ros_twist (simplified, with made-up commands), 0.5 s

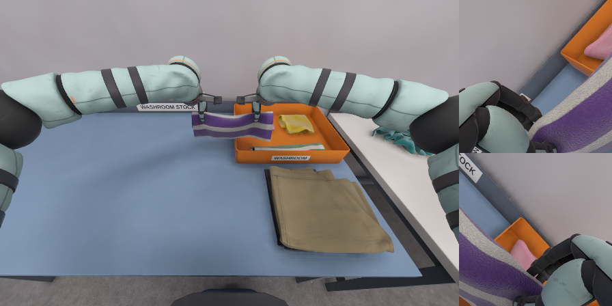R 657 -92 996, 10 0 -99, 99 0 10, 21, tips 13 22 105, 17 56 106, 4 55 106. L 658 91 997, 10 0 -99, -99 1 -10, 18, tips 12 -23 105, 18 -53 106, 3 -53 105. Base. Head 0 34. Camera 192 -1 1296, 69 0 -72, 0 -100 0

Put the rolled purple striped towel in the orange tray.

right_twist: {linear: {x: 0.000, y: -0.002, z: 0.000}, angular: {x: 0.00, y: 0.00, z: 0.00}}
right_gripper: {position: 0.018}
right_thumb: {thumb_x: 0.000, thumb_y: 0.000, thumb_z: 0.000}
right_index: {index_x: 0.000, index_y: 0.000, index_z: 0.000}
right_middle: {middle_x: 0.000, middle_y: 0.000, middle_z: 0.000}
left_twist: {linear: {x: 0.000, y: -0.002, z: 0.000}, angular: {x: 0.00, y: 0.00, z: 0.00}}
left_gripper: {position: 0.003}
left_thumb: {thumb_x: 0.000, thumb_y: 0.000, thumb_z: 0.000}
left_index: {index_x: 0.000, index_y: 0.000, index_z: 0.000}
left_middle: {middle_x: 0.000, middle_y: 0.000, middle_z: 0.000}
cmd_vel: {linear: {x: 0.000, y: -0.264}, angular: {z: -0.003}}
head: {pan: 0.00, tilt: 0.00}
